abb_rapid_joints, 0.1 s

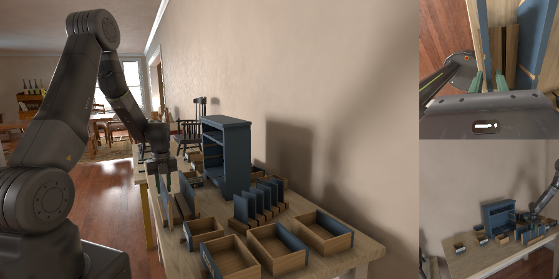R joints -100 44 97 0 40 -31, 45 458 882, 0 0 -100, 76 65 0, 28. Torso joints 488. Base. Camera 533 -231 1252, -38 90 -21, 93 38 -4
MoveAbsJ [-99.9,43.6,96.5,0.2,40.0,-30.9], vmax, fine, tool0;
g_MoveTo 27.8;
Set_torso [488.3];
Set_base [0.0,0.0,0.0];

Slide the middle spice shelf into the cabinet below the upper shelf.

MoveAbsJ [-99.9,44.9,96.8,0.3,38.3,-30.9], vmax, fine, tool0;
Set_base [-0.1,0.1,0.0];
